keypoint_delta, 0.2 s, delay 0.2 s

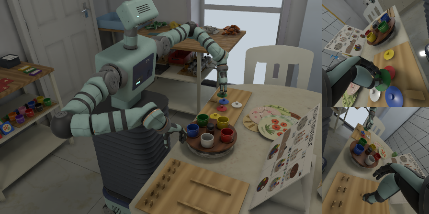R 4 696 837, 0 100 0, 86 0 51, 52, tips 13 7 105, 20 72 105, 5 72 105. L 292 787 1375, 0 100 1, -12 -1 99, 8, tips 13 -30 105, 21 -49 105, 5 -51 105. Base. Camera 1637, -4 53 85, 100 7 0

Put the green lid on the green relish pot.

R500500500504500502496500497t500500500i500500500m500500500 L453480417503499490496499506t501489496i499504499m500507497 B500500500
